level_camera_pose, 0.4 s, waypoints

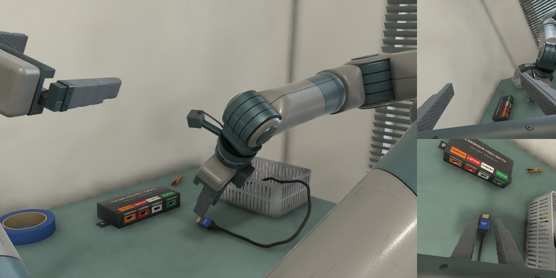R 2 335 811, -26 79 56, 58 -34 74, 30. L -179 45 544, 25 7 97, 90 35 -26, 128. Camera 395, 0 24 97, 100 -2 0
R501584453474579556558466574030 L455511386525507597590535474128

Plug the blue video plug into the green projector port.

R501592455476578557559465573030 L455511386525507597590536474128
